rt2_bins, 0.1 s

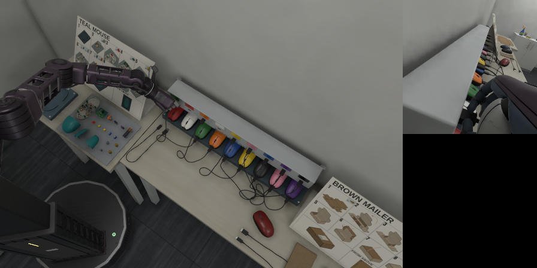R 287 -600 136, 22 -33 -92, -78 -63 4, 4, tips 13 27 91, 15 50 92, 6 37 55, -8 34 50, -16 30 49. Base. Camera -417 -574 1293, 43 -9 -90, -17 -99 2

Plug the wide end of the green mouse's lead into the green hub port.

0 127 129 128 128 128 128 255 125 119 135 126 137 135 128 128 128 128 128 128 128 128 128 128 128 128
